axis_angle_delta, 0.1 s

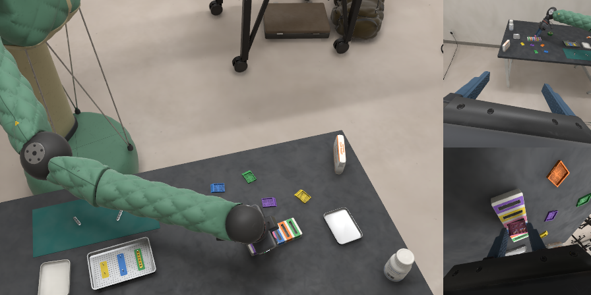R 1055 -367 48, 18 45 -87, -71 68 20, 39. L 734 316 322, 54 -64 -54, -81 -58 -13, 110. Camera 1169 -922 1135, -25 56 -79, 91 41 0

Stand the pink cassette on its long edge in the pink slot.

right position: -0.2 0.0 -0.2; rotation: -0.21 -0.97 -0.09 5.5; gripper: 2.9
left position: -0.1 0.0 0.0
